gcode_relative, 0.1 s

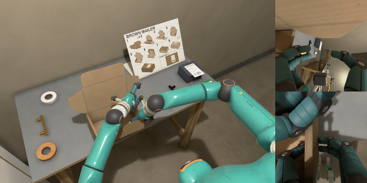R 545 -41 80, 38 5 -92, -1 -100 -6, 4, tips 0 -22 131, 12 -1 131, -12 -1 130. L 620 -68 200, 54 -79 -28, 15 -24 96, 47, tips 0 32 129, 12 -32 130, -12 -31 131. Base. Camera 46 276 930, 58 -34 -74, -50 -87 1

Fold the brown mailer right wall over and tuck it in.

T1 G91 G1 X0.0 Y-0.4 Z-0.4 A0.0 B0.0 C0.0 S0.0
T2 G91 G1 X0.0 Y0.1 Z-0.5 A0.0 B0.0 C0.0 S49.1
